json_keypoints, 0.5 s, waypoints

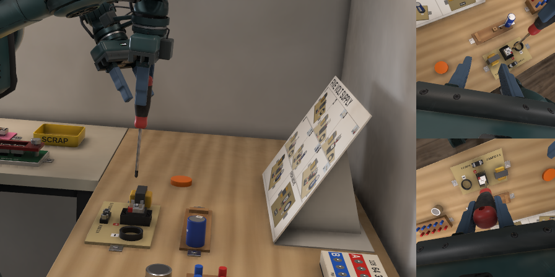R 410 -49 1077, -4 4 -100, 18 98 3, 32. L 396 105 1049, 46 -46 -76, -71 -70 0, 50. Base. Camera 425 -1329 1346, 8 96 -26, 99 -7 7
{"right": {"points": [415.0, -53.7, 1196.4, 405.6, -74.4, 1075.8, 414.9, -23.2, 1077.5]}, "left": {"points": [341.7, 159.6, 1140.4, 371.5, 80.0, 1048.8, 421.1, 129.3, 1048.8]}, "base": [0.0, 0.0, 0.000]}

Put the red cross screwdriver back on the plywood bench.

{"right": {"points": [440.0, -31.0, 1198.2, 434.9, -26.0, 1076.7, 408.8, 3.0, 1085.6]}, "left": {"points": [341.7, 159.6, 1140.3, 371.6, 80.0, 1048.7, 421.2, 129.3, 1048.7]}, "base": [-0.1, 0.0, 0.000]}
